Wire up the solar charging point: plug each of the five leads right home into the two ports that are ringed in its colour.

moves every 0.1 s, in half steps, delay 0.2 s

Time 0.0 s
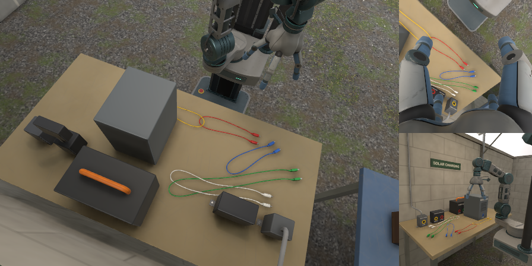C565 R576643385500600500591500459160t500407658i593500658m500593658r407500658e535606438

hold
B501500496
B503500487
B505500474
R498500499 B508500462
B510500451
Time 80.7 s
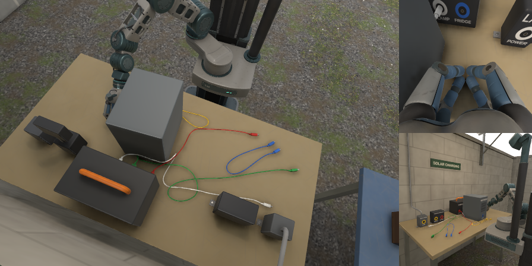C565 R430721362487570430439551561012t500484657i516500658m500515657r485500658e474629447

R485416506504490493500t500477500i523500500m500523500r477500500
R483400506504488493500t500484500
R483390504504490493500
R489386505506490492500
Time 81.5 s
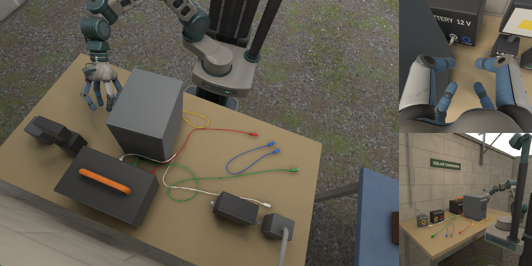C565 R426679364503575434437552557060t500461657i540500658m500539657r460500658e474619452

R532390496505500497500e500480482
R546396495506502499500
R566406492506504499500
R579418487506506499500
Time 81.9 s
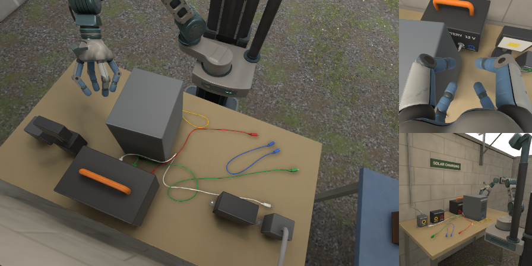C565 R434653364503578438439550561060t500461657i540500658m500539657r460500658e475615449

R592434482506506501500
R604450479505504503500
R612468477505502503500
R611480475
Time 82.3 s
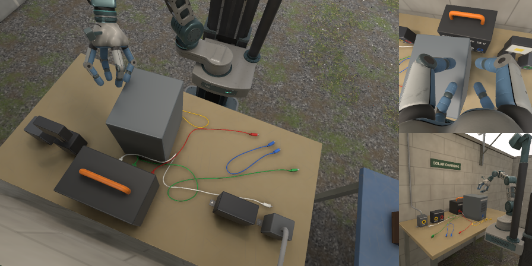C565 R451641361500581441441548565060t500461657i540500658m500540657r460500658e486609448

R611494473502498501500
R612506471502494501500
R610514469502490501500
R605520466500488502500
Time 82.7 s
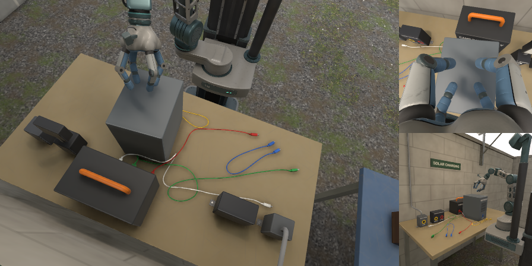C565 R479640354500582443438545565060t500461657i540500658m500540657r460500658e499606454

R604526462500484502500
R604528460500480502500
R599534457500476502500
R597538458502474501500
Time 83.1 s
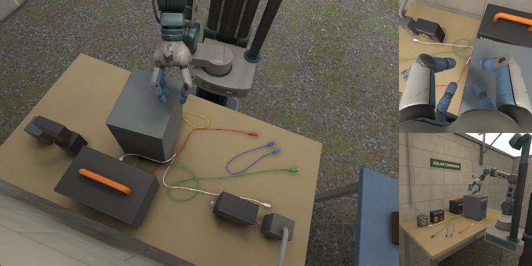C565 R499645347506583444431544558060t500461657i540500658m500540657r460500658e501606453

R596542456502472501500
R593544453501470504500
R591548451503468503500
R589550450503466503500
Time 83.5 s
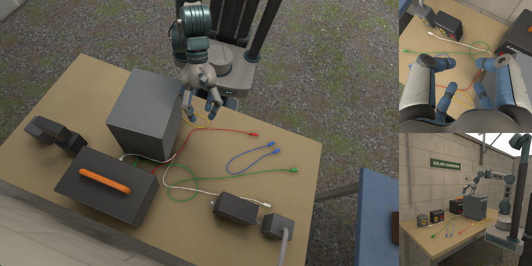C565 R520654338515584448420541543060t500461657i540500658m500540657r460500658e500606443

R586554446505466503500
R581556445505466505500
R578560442506468507500
R577562442508472508500
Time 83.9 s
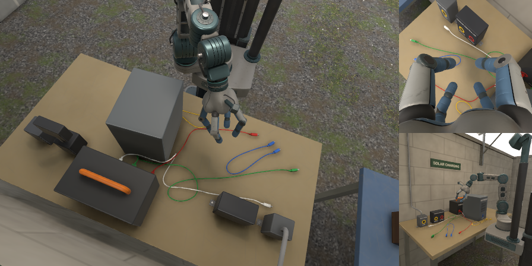C565 R539665326525587456410537522060t500461657i540500658m500540657r460500658e504607424

R574564441511474510500
R570568440511476510500
R568570440513482511500
R566572441513488513500
